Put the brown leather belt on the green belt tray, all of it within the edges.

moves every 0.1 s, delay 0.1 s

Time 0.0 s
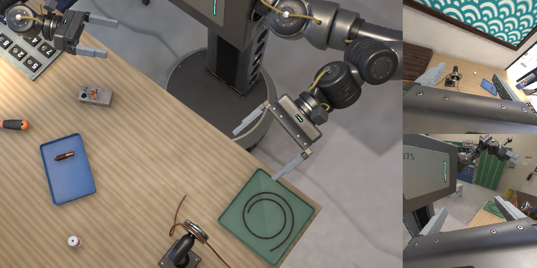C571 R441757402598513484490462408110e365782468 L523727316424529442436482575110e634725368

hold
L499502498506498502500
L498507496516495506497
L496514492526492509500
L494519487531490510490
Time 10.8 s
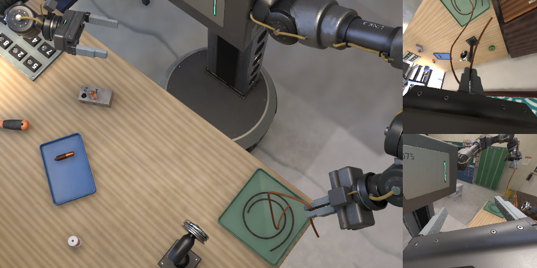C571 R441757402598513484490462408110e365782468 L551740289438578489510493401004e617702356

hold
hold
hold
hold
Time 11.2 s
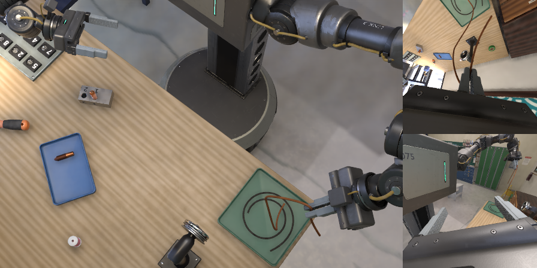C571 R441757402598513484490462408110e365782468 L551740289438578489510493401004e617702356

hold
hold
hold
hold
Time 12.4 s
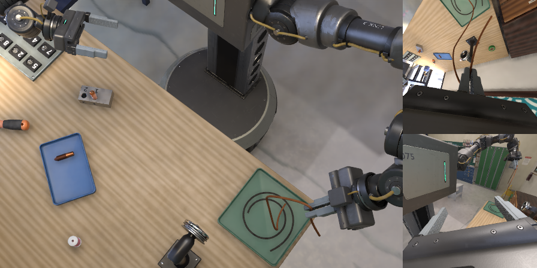C571 R441757402598513484490462408110e365782468 L551740289438578489510493401004e617702356

hold
hold
hold
L507500501501500495500
L514502502502501490500
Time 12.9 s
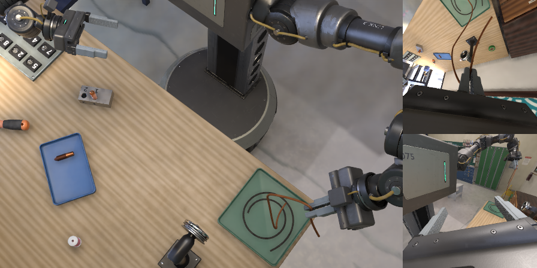C571 R441757401598513484490462408110e365782468 L551740289438578489509493401004e616700357

L517506504501503484500
L516513505498507480500
L510521504495514480500
L502528502492521483500
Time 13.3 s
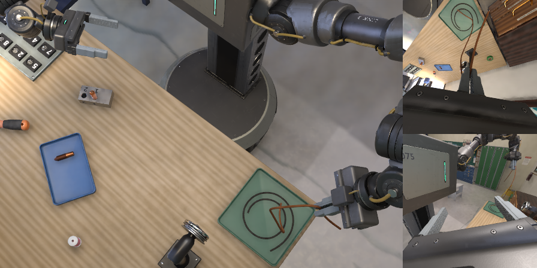C571 R441757402598513484490462408110e365782468 L558743291458590492500491400004e607689358

L493534502490526488500
L487538503489529491500
L482541504489530493500
L479541505488530494500
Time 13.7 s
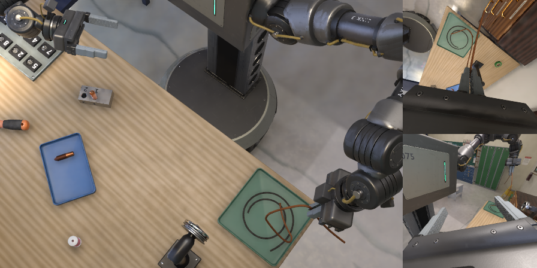C571 R441757401598513484490462408110e365782468 L554758292471595492461480410004e605690354

L477542507487532494500
L478542508487533494500
L483540508487534493500
L489539508487535492500
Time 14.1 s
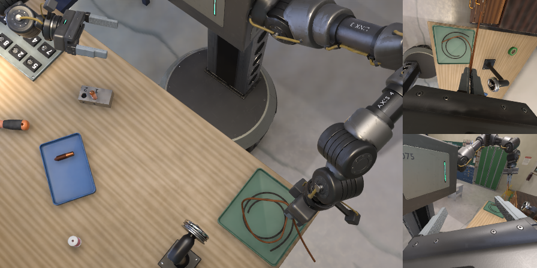C571 R441757402598513484490462408110e365782468 L546773294475596488428473436004e604693351

L495538508486536491500
L501536508486535491500
L507536509485534491500
L511536509484534491500
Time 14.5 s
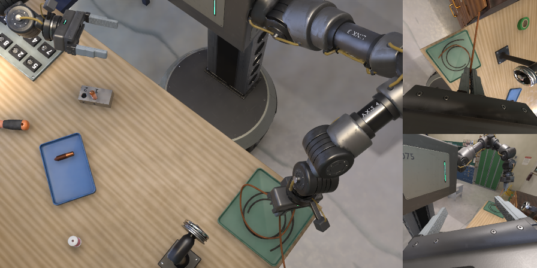C571 R441757402598513484490462408110e365782468 L544791298479596480403477492004e604698346

L515536509484532492500
L519536509484531492500
L521536510486529494500
L521537511487529495500e528529513
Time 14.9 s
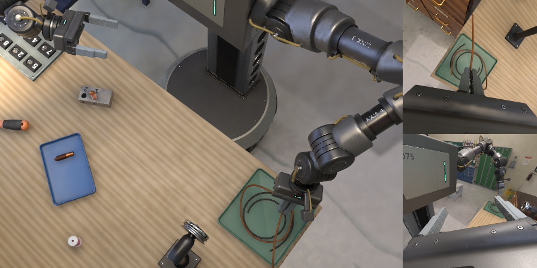C571 R441757401598513484490462408110e365782468 L551806301478592468409492540004e614710348

L521536510490528497500e521520513
L521536509492526497500
L520533506494523498500
L518531502495520498500
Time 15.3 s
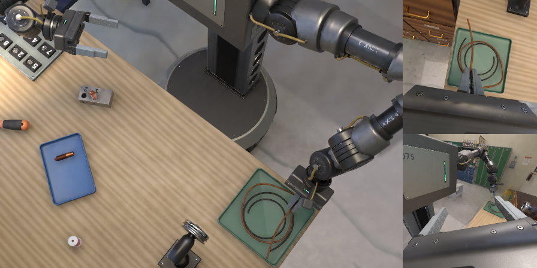C571 R441757402598513484490462408110e365782468 L558819305470589466427502568004e620716351

L514527499494515500500
L509524498494510501500
L505519498494505502500
L501515499494502502500
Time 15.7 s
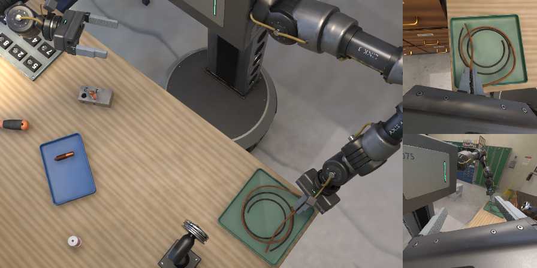C571 R441757401598513484490462408110e365782468 L564832304463586465445510583004e623724351

L499510500495500502500
L499505500496499501500
hold
hold
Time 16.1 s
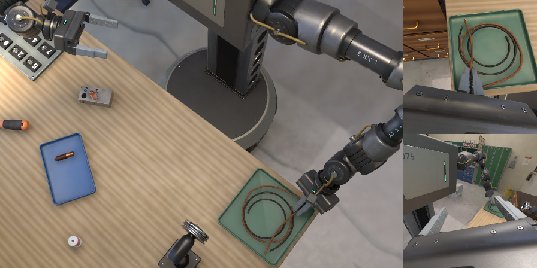C571 R441757401598513484490462408110e365782468 L564836304461583460445514582004e624727350

hold
L499501499
L498501499500500500513
L498501499
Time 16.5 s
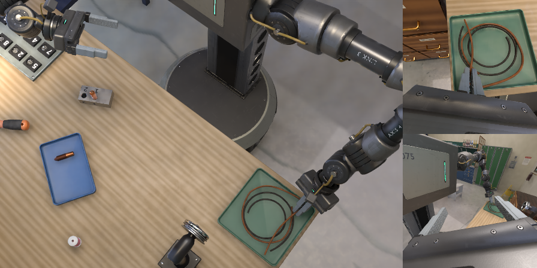C571 R441757402598513484490462408110e365782468 L564836304461583460445514582006e623727350

L499499499500500500526
L500498500
L501495500500500500509
L502490501500499497500
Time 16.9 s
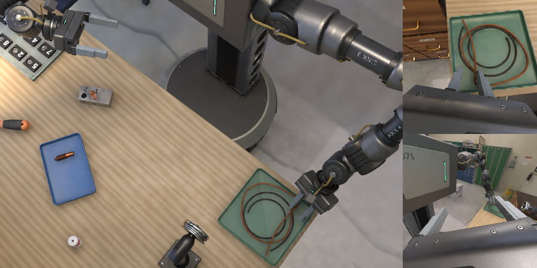C571 R441757401598513484490462408110e365782468 L563836304461583460445514582038e623727350

L504483501500498492506
L507476500500497487500
L510471497500497484500
L514471491500496483500
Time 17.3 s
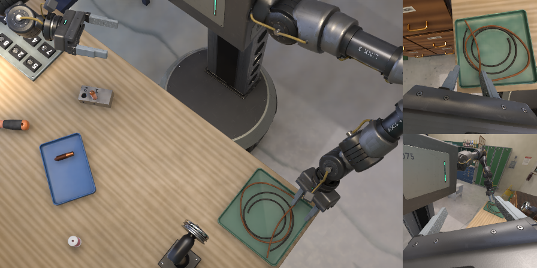C571 R441757402598513484490462408110e365782468 L566826304476588458445523580046e622719352

L518474484500496483500
L521478478501496482500
L521483477501496483500e482492484
L517487480501497486500
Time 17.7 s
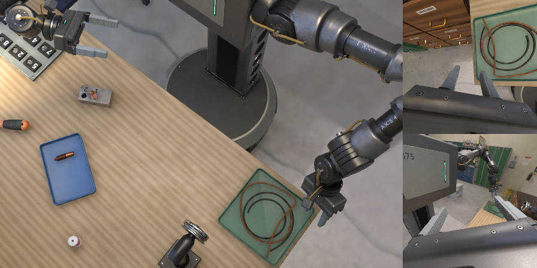C571 R441757402598513484490462408110e365782468 L573818297497591458447534578046e618715349

L512491485501498490500
L506495492501498495500
L503498498500499498500
L501499500
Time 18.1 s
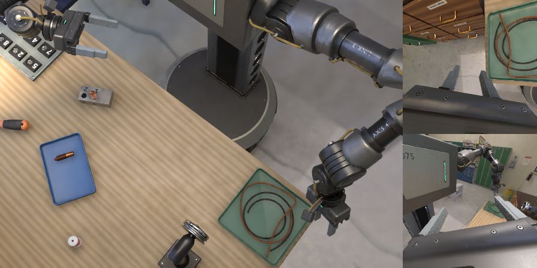C571 R441757401598513484490462408110e365782468 L577815292509591459449539577046e612712345

hold
hold
hold
hold
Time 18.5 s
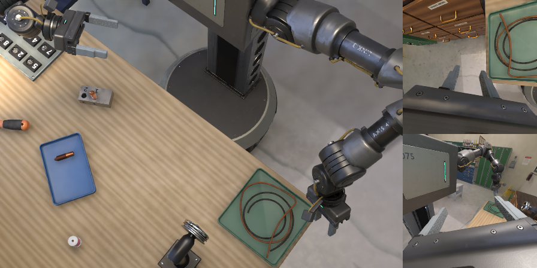C571 R441757402598513484490462408110e365782468 L577814292509591459449540577046e612712345

hold
hold
hold
hold
